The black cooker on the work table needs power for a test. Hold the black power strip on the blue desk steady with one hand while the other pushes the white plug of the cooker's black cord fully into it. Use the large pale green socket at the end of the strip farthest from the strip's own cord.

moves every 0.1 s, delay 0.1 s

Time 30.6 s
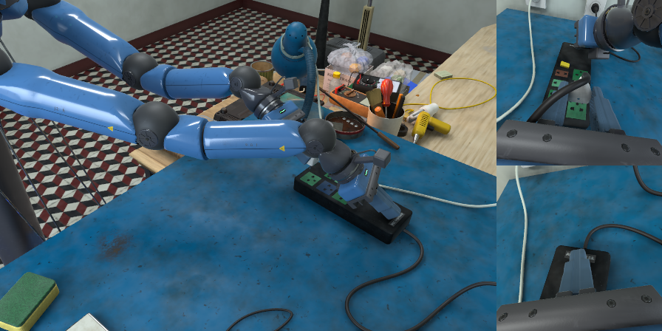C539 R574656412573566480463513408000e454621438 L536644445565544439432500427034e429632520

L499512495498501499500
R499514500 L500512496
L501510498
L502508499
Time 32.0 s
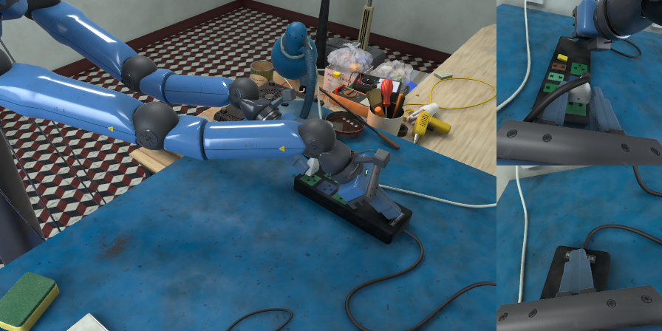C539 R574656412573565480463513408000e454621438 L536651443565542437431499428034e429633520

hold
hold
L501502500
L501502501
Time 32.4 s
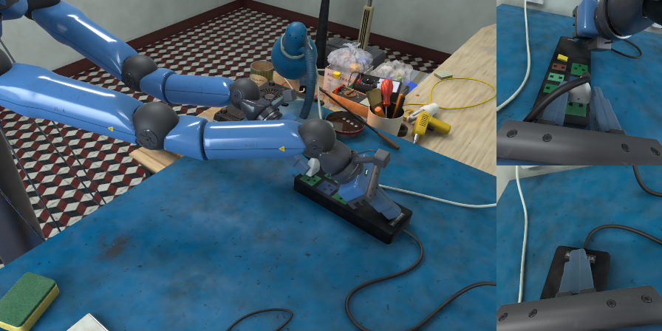C539 R574656412573565480463513408000e454621438 L536651443565542437431499428034e429633520

L501502500
L502502499
hold
hold
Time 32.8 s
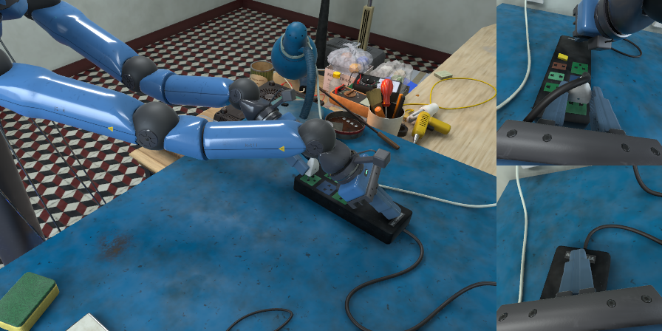C539 R574656412573565480463513408000e454621438 L535651444565542437431499428034e429634520

hold
L502502499499500501500
L501504499
L501505499
L502506499
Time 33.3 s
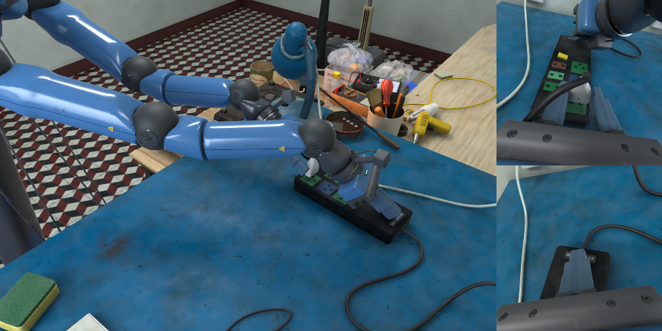C539 R574656412573565480463513408000e454621438 L535652444565542437431498428034e428634520

L502506499
L502507499
L502508499501501501500
L502509499
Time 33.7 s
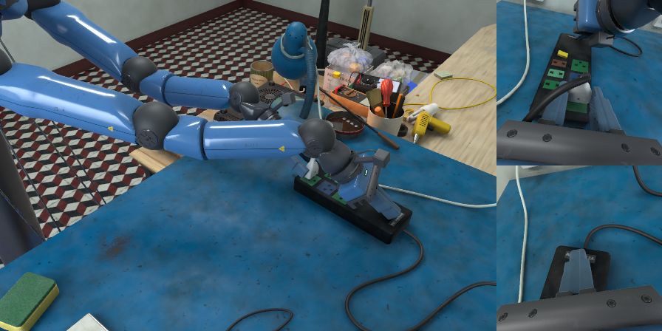C539 R574656412573565480463513408000e454621438 L535653444565542437431498428034e429634520

L502511499
L502513499
R500515500 L502513499502500502500
L502513499
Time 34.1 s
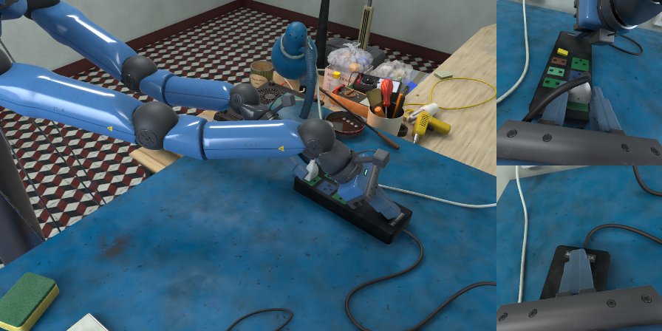C539 R574656412573565480463513408000e454621438 L535654444565542437431498428034e429634520

L502515499
L502517499
R501516499 L502519499
L502521499503500503500
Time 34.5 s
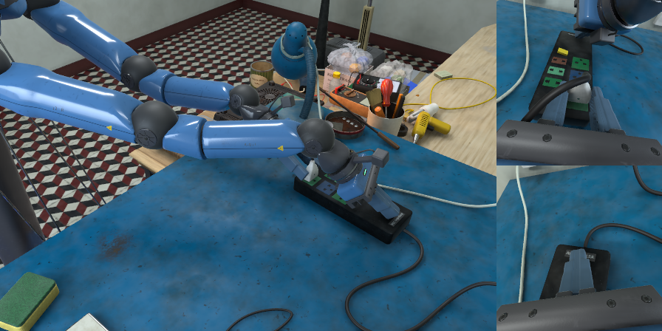C539 R574656413573565480463513408000e454621438 L535655444565541437431499428034e429634520

L502523498
L502525498503501504500
R502517499 L502524499
L502527499503500505500
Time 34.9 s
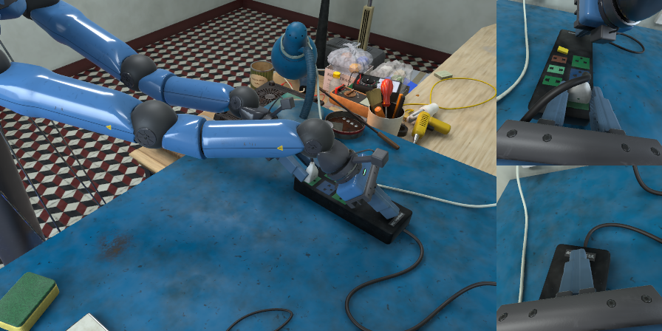C539 R574656413573565480463513408000e454621438 L535656444566541437431499428034e429633520

L503529498
L502531498
L506506498500500501500
R504518498
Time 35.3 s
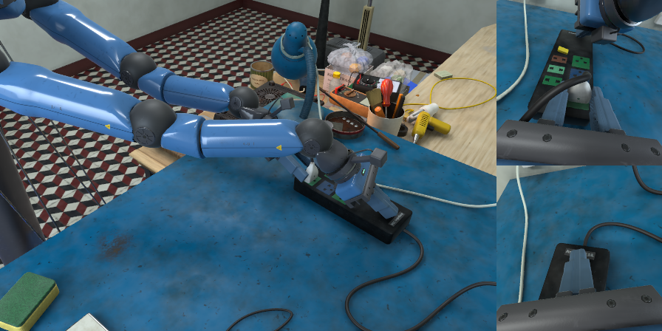C539 R574656413573565479463513408000e454621438 L535656444566541437431499428034e429633520

hold
hold
hold
hold
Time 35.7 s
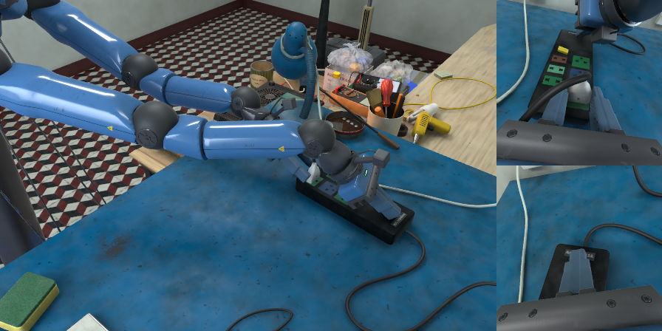C539 R574656412573565479463513408000e454621438 L536656443566541437431499427034e429632520

L503503499500500500500
hold
hold
hold
L503503499500500501518
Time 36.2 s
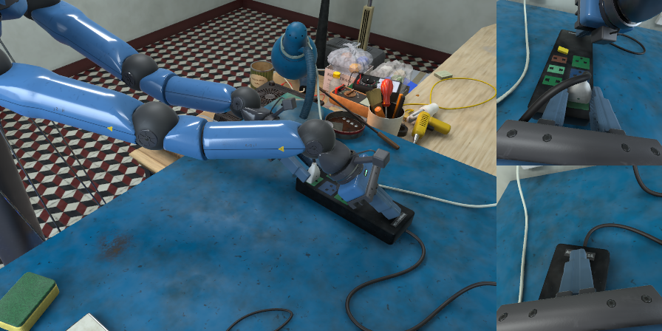C539 R574656412573565479463513408000e454621438 L536656443566541437431499428034e429632520

hold
L503503499500500500500
hold
hold
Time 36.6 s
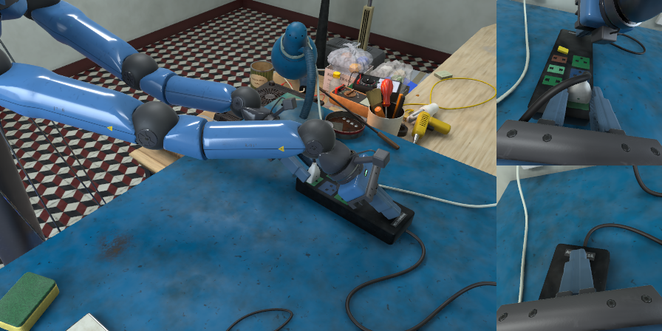C539 R574656412573565479463513408000e454621438 L536656443566541437431499428038e429632520

hold
R498516500 L502502499
R497509500 L499501501
R494500501 L495499505
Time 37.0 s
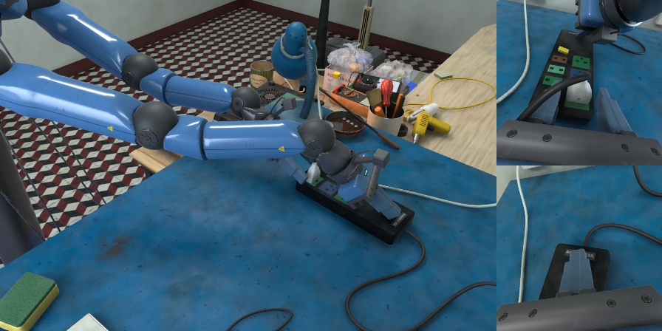C539 R574656412573565479463513408000e453623439 L536656443566541437431499427052e429634520

R489488503 L489493511500500501500
R483476505 L484486516
R475473508 L480477519
R469477510 L478471520
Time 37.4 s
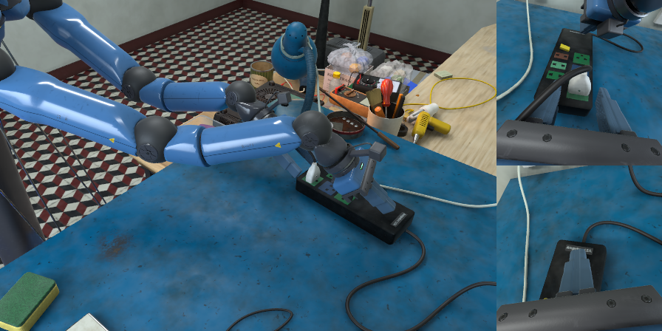C539 R569650414572567480463513408000e450634439 L531652449565542437431499427052e424646524

R466482511 L481470519
R467487509 L485472516
R474491506 L489477512
R482494505 L492483508
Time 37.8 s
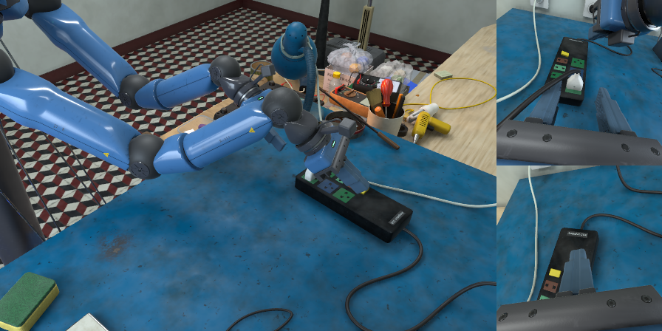C539 R554642418572567480463513408000e444645441 L523639456565542437431499427052e422651527

R490497503 L496490504
L498496501
hold
hold
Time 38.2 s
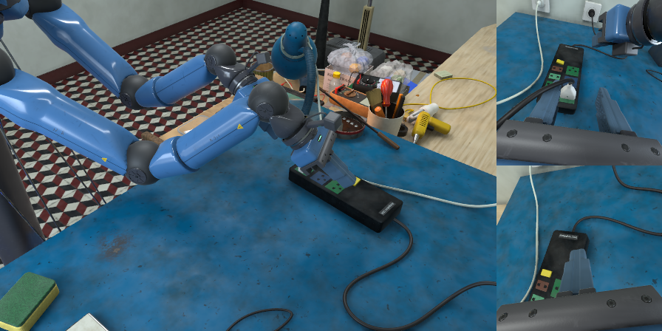C539 R551641419571567480463513408000e443647442 L521636458565542437431498427052e422651527

hold
L494506498501501500479
L489513497502501500462
L487521497502502500500
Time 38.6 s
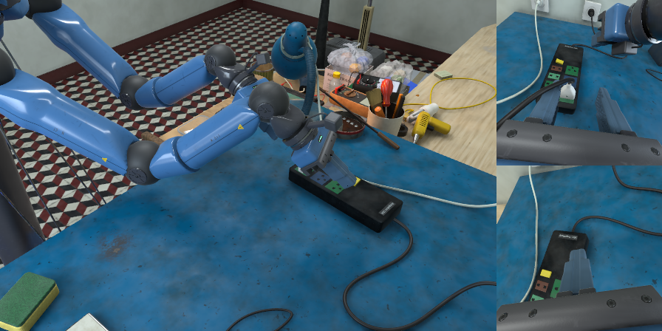C539 R551641419571567480463513408000e443646442 L520638457565543437431499428052e420653527

L490526499502502500500
L499529503
L507529506
L510530508
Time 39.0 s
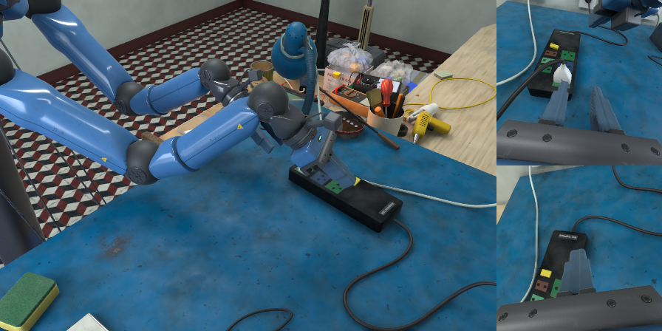C539 R551641419571567480463513408000e443646442 L518649457564544437429501429019e417658529

L511528507
L512523504
L514516500
L512508496
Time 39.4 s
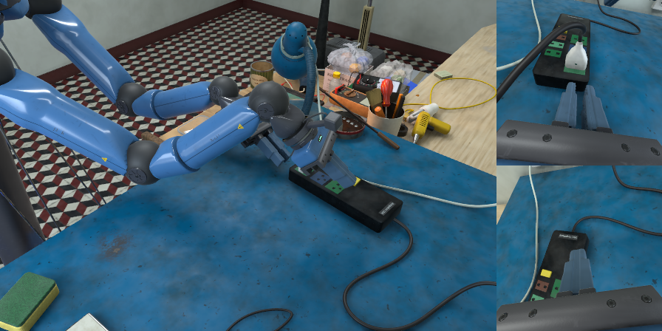C539 R551641419571567480463513408000e443646442 L523661460563544437429500429014e418658531

L510502493
L509500491
L508499491
L508499491
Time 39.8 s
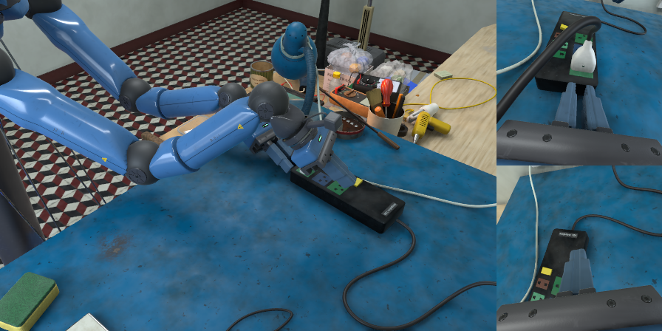C539 R551641419571567480463513408000e443647442 L528662457563544437429500429014e421653529

L509499491
L509500490
L508499491
L505499495
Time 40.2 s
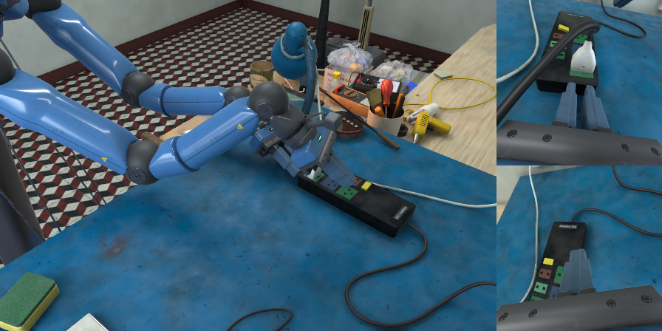C539 R551641419571567480463513408000e443647442 L532662452563544437429500429014e425646526

R500499500
hold
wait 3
L499500500
L498499501
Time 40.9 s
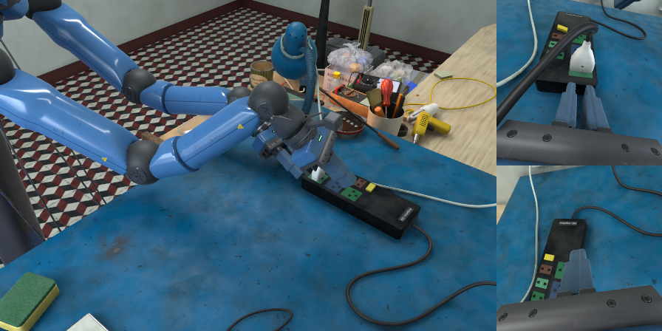C539 R551641419571567480463513408000e443646442 L533662452564544437429500429014e425646526

hold
L499499500
L499499500
hold
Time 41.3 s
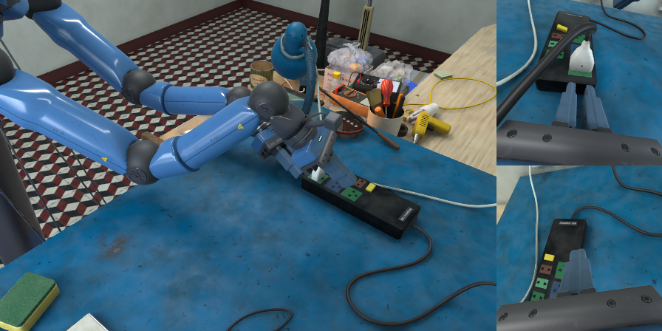C539 R551641419571567480463513408000e443646442 L532662452564544437429500429014e425646526

R499499499500501500524 L498500500
R497497493 L493500502
R495495487500502500540 L486499503
R491492479501504500540 L478496505500501500500
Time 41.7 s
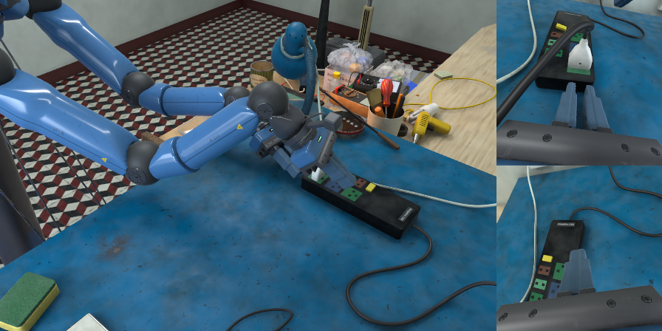C539 R550640416571567479461513409000e443646440 L529662453564544437429500429014e422650526

R488490474501505500540 L472492506500502500506
R487489471501506500540 L470488506500503500500
R486489472501506500531 L471485505500503500525
R485490472501506499500 L475481506500503500500
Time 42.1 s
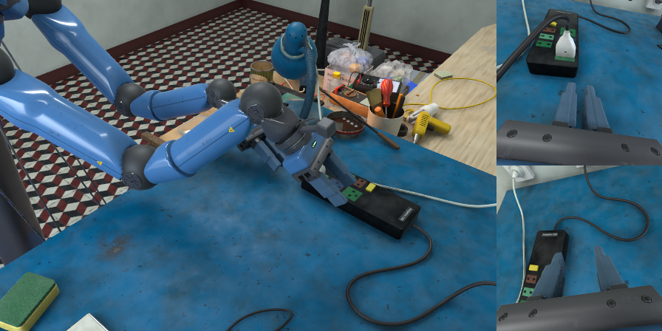C539 R544636404569567474453514413058e443645435 L516657455561544435427501432015e415660529

R486491474501506499500 L478478507500502500540
R488492478500504500500 L481477509500501500529
R491493484500503500500 L483477509500500500516
R495497492 L487480508
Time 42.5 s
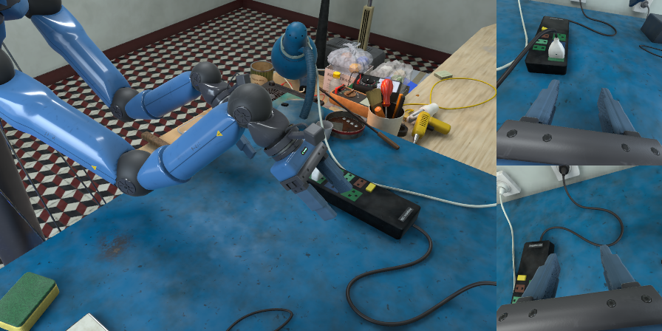C539 R539632394568567470447515416060e442645430 L507647459561544434426501433060e412663531

L490486506
L495492504
hold
hold
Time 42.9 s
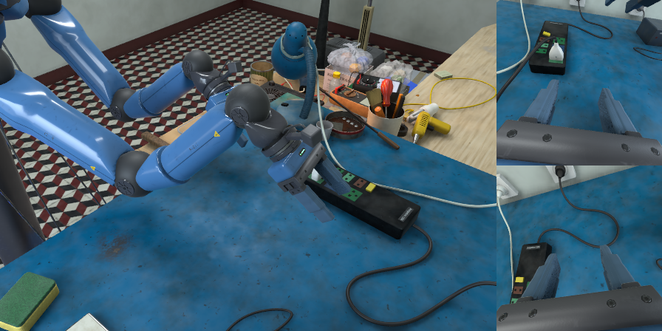C539 R539632393568567470447515417060e441645430 L505643461560544434426501433060e412663531

hold
hold
hold
hold
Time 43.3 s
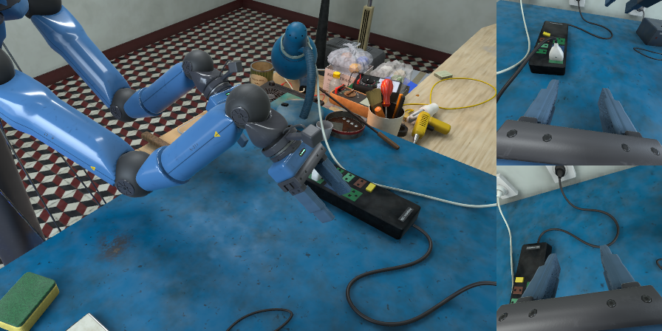C539 R539632393568567470447515417060e441645430 L505643461560544434426501433060e412663531

hold
hold
hold
hold
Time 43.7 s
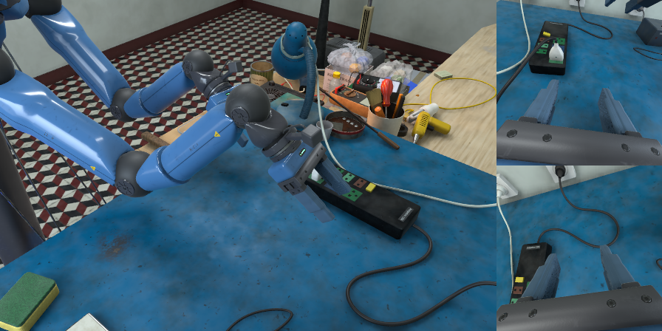C539 R539632393568567470447515417060e441645430 L505643461560544434426501433060e412663531

done
